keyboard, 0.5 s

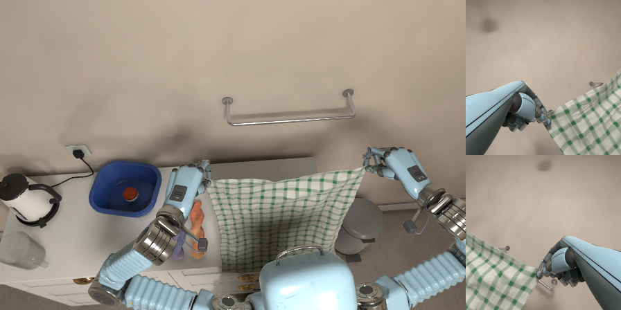R 347 805 448, -31 90 31, -31 -41 86, 0, tips 19 83 125, 19 94 128, 6 69 79, -10 65 58, -22 62 51. L -85 810 415, 27 89 35, -18 41 -89, 0, tips 17 -79 126, 18 -94 128, 7 -71 80, -9 -65 57, -22 -62 51. Camera 2232, -2 86 52, 100 2 0

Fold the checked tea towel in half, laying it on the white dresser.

R> a3 f4 w40 L> a3 f6 w36
